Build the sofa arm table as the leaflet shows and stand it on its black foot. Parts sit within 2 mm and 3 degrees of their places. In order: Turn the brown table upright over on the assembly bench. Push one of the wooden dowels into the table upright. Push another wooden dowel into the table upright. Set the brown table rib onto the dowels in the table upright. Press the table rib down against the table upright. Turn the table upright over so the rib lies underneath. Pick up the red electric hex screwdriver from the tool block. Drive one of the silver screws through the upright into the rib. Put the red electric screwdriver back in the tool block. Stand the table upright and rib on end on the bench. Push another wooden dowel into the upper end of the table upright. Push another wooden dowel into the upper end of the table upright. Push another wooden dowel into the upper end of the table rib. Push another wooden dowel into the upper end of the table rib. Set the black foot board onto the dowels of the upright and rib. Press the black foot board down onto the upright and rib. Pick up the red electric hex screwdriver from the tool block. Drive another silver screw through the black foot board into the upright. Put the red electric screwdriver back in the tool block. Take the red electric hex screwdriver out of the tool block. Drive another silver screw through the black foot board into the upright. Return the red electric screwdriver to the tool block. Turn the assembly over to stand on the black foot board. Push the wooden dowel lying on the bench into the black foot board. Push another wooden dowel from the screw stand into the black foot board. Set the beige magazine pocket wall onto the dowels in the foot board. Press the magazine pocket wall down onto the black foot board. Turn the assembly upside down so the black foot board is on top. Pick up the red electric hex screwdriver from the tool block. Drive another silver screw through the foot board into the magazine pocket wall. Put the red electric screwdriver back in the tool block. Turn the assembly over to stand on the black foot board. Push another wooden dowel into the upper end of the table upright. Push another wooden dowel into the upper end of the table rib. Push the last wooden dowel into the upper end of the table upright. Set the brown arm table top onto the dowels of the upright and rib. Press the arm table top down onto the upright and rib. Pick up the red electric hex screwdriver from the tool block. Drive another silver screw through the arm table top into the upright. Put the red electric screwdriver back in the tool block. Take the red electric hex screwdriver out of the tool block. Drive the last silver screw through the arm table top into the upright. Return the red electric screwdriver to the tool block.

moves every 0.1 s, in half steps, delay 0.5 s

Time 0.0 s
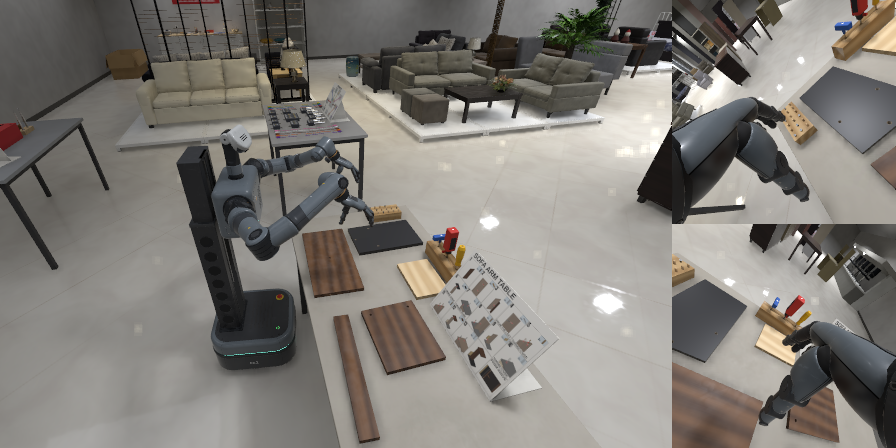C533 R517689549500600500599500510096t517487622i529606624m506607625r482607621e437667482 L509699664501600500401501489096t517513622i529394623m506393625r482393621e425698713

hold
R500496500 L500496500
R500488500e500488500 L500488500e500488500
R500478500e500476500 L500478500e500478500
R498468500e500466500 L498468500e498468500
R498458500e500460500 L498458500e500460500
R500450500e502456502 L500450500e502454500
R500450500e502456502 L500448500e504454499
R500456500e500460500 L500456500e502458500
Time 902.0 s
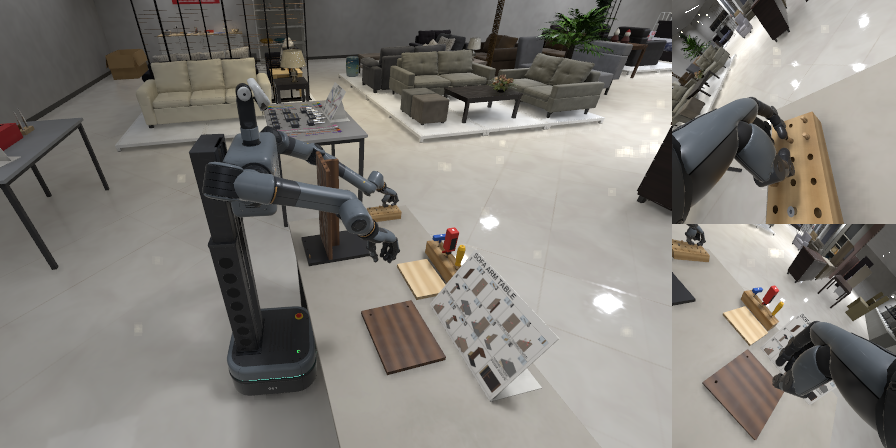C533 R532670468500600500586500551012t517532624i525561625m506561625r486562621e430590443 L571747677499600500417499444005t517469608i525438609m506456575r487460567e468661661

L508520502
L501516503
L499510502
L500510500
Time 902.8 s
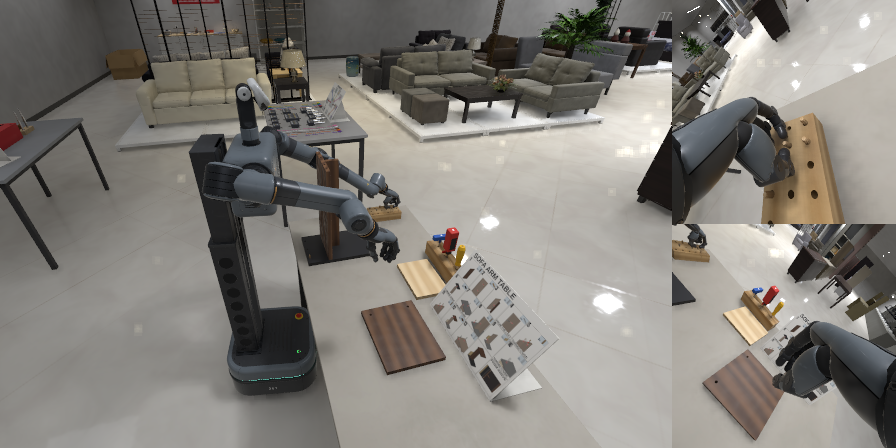C533 R532670468500600500586500551012t517532624i525561625m506561625r486562621e430590443 L574751679500600500417500444005t517469608i525438609m506456575r487460567e473664653

hold
Lt500498500i500502500
L500500500t500496500i500504500
hold
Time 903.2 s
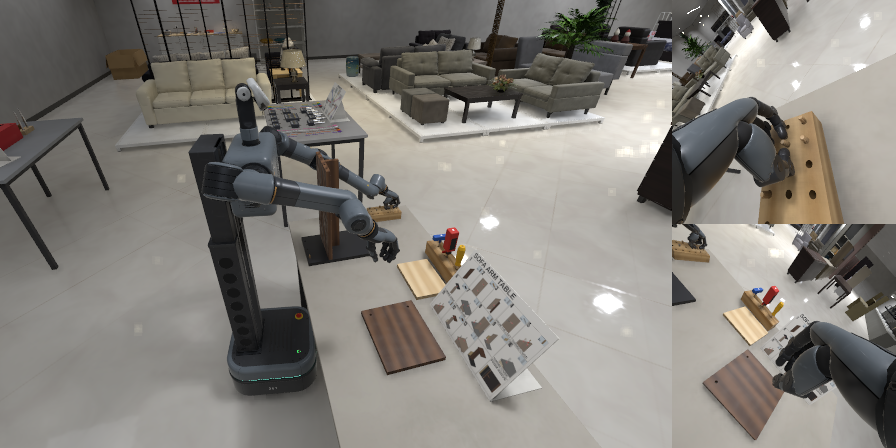C533 R532670468500600500586500551012t517532624i525561625m506561625r486562621e430590443 L574752679500600500417500443005t517469607i525439609m506456575r487460567e473665651

L500500500t500496500i500505500
Li500505500
Lt500497500
Lt500501499i500500499
Lt501498498i500502498m500500498r500500498
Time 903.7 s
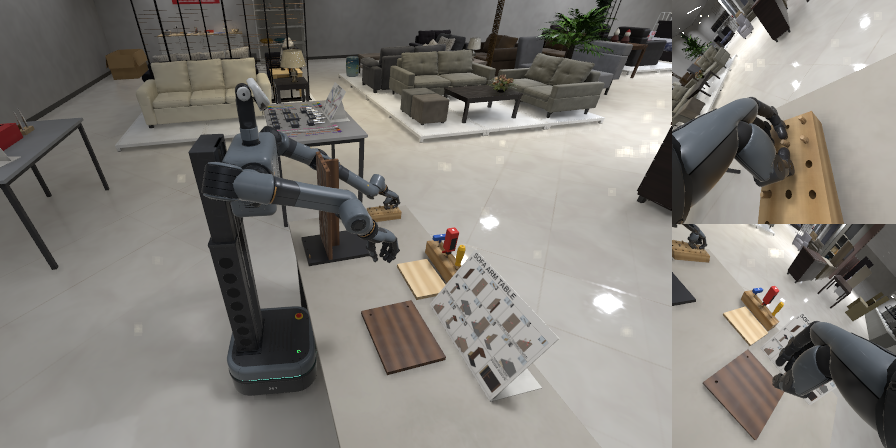C533 R532670468500600500586500551012t517532624i525561625m506561625r486562621e430590443 L574752679500600500417500444001t518467607i525441609m506456575r487460567e473665651

Lm500500497r500500497
Lt501496499i500503499m500500497
Lt500497499m500500497r500500497
Lm500500497r500500497
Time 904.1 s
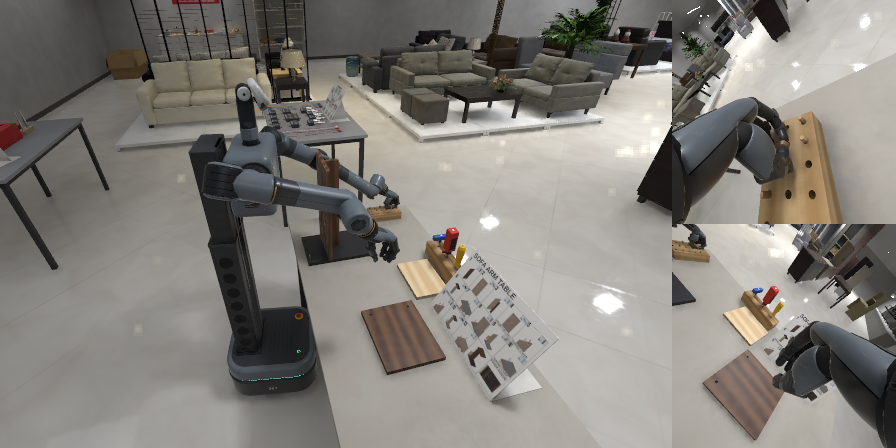C533 R532670468500600500586500551012t517532624i525561625m506561625r486562621e430590443 L574752679500600500417500444000t517464608i525445609m506456575r487460567e473665651

Li500503499m500500497
Lm500500497r500500497
L500498500m500500497
L500496500
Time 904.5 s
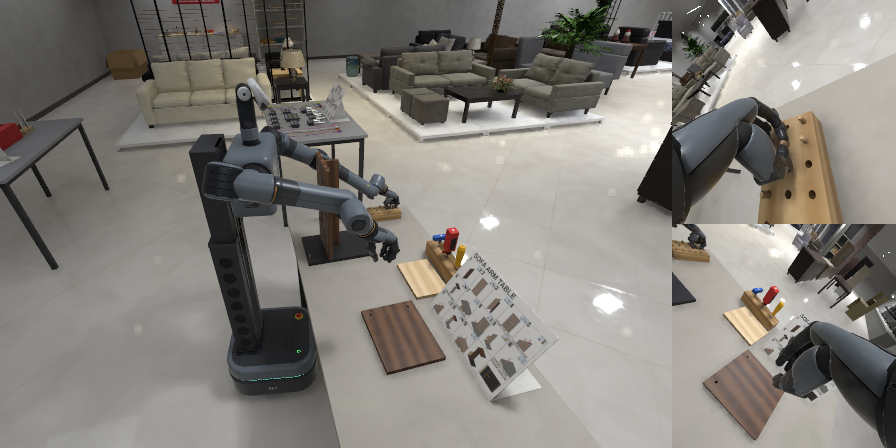C533 R532670469500600500586500551012t517532624i525561625m506561625r486562621e430590443 L574752679500600500417500444000t518464607i525445608m506456572r487460564e473665651

L500494500t501497499i500503498m500499498r500499498
L500492500
L500492500
hold
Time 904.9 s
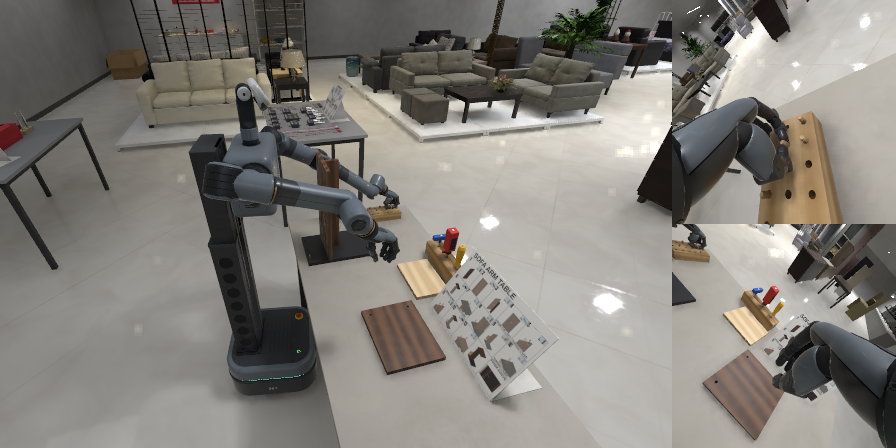C533 R532670468500600500586500551012t517532624i525561625m506561625r486562621e430590443 L574752679500600500417500444000t517464607i525445608m506456568r487460561e473665651

hold
hold
hold
hold
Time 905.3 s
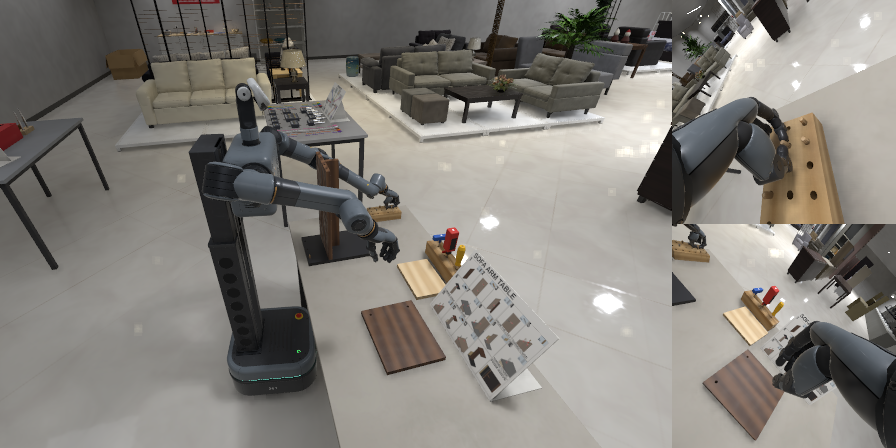C533 R532670468500600500586500551012t517532624i525561625m506561625r486562621e430590443 L574750679500600500417500444000t517464607i525445608m506455566r487459558e473664653

hold
L501498498
hold
L500500500
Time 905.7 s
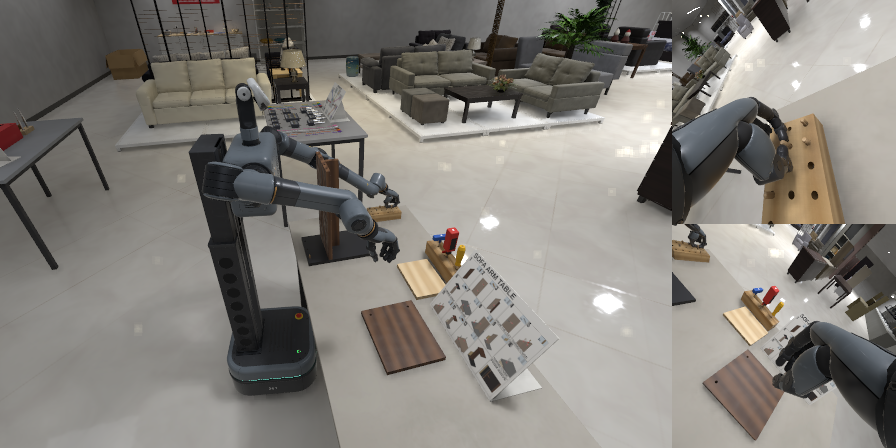C533 R532670469500600500586500551012t517532624i525561625m506561625r486562621e430590443 L574750679500600500417500444000t517464607i525445608m506455566r487459558e473664653

hold
hold
L498494499
L498488499
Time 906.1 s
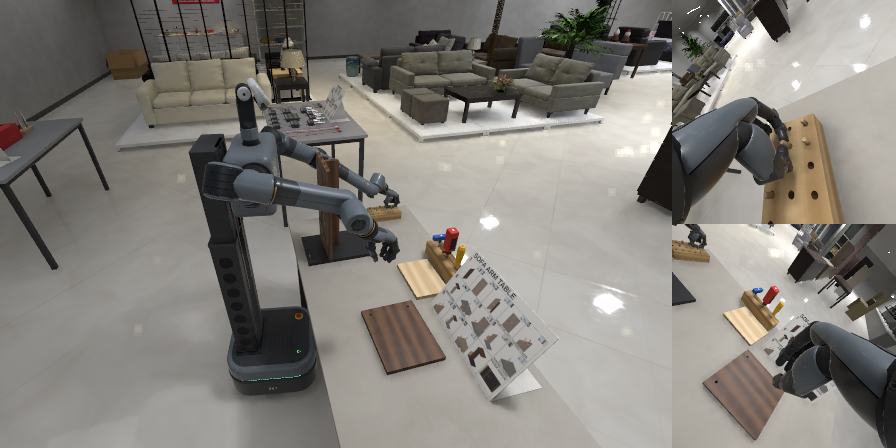C533 R532670469500600500586500551012t517532624i525561625m506561625r486562621e430590443 L574750679500600500417500444000t517464607i525445608m506455566r487459558e473664653

L499482502
L500478500
L500468500
L492464498e484474537
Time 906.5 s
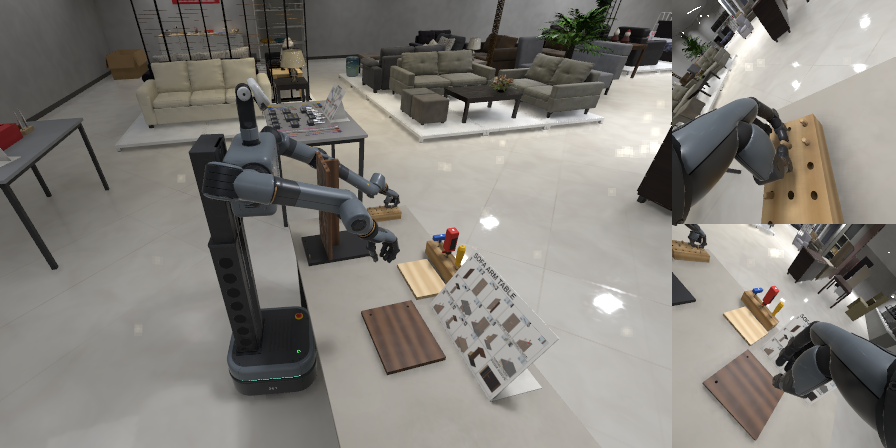C533 R532670468500600500586500551012t517532624i525561625m506561625r486562621e430590443 L574750679500600500417500444000t517464607i525445608m506455566r487459558e473664653

L454478492500504500500e452472567
L414494481500510500500
L390500476497512501500
L390498476497512501500
